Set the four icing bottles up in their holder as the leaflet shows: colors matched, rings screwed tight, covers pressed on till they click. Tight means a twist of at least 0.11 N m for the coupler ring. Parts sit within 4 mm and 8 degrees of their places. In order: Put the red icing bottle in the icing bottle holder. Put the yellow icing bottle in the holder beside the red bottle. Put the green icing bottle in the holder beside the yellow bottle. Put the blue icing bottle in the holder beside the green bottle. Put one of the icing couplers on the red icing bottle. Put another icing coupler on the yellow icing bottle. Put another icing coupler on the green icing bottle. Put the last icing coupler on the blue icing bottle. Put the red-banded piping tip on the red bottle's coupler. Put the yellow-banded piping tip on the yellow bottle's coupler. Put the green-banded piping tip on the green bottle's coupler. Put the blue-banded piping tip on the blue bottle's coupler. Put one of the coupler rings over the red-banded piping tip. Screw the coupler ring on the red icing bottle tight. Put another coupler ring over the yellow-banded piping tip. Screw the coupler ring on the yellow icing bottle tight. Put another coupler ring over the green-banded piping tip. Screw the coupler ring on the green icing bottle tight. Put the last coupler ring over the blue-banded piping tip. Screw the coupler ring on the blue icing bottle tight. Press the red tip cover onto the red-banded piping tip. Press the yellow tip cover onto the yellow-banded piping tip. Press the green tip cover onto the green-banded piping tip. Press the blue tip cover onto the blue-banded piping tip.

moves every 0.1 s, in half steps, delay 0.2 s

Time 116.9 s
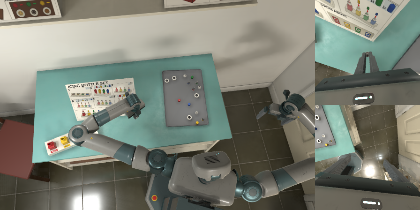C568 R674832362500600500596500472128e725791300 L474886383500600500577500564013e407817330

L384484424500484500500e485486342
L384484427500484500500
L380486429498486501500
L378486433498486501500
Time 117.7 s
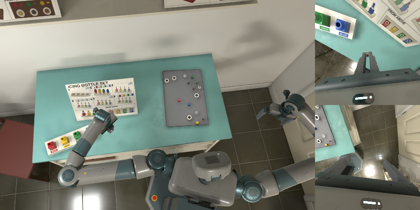C568 R674832362500600500596500472128e725791300 L437882361501600500565500576013e405812284

L371484454500486500500
L369486458501486502500e516498451
L369486460500486503500e513496463
L368486463500484503500e507500480
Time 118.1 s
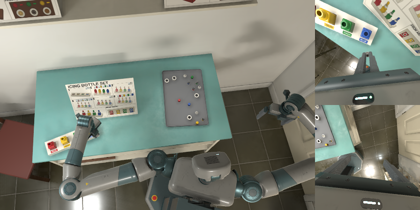C568 R674832362500600500596500472128e725791300 L415879353501600500558499581013e409811270

L366486467500484503500e504496489
L365484473500484503500e500496500
L365486476500486503500e495494516
L365486478500486503500e490494530
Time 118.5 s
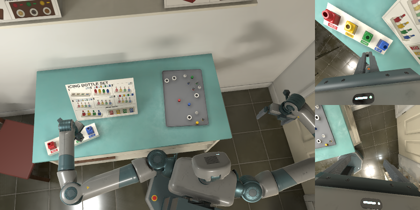C568 R674832362500600500596500472128e725792300 L389877347501600500549499587013e411811265

L364486481500486503500e487498540
L363486487500486503500e485496551
L363486490500486503500e482500566
L371490494e480500577
